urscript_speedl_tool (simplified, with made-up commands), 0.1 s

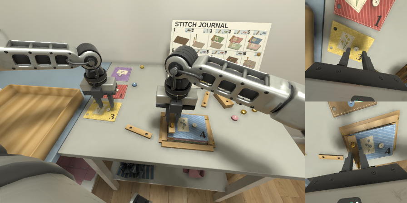R 67 364 274, 1 100 0, 99 -1 -11, 19. L -188 396 367, 0 100 0, 100 0 3, 34. Base. Head 25 46. Camera 438, 0 72 70, 100 0 0

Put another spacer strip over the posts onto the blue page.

right: speedl(in_tool([-0.001, -0.001, 0.061, 0.00, 0.00, 0.00]), a=5)
right: rq_move(254)
left: speedl(in_tool([-0.001, 0.000, 0.059, 0.00, 0.00, 0.00]), a=5)
left: rq_move(175)
set_base([0.000, 0.000, 0.00])
set_head([0.00, 0.00])
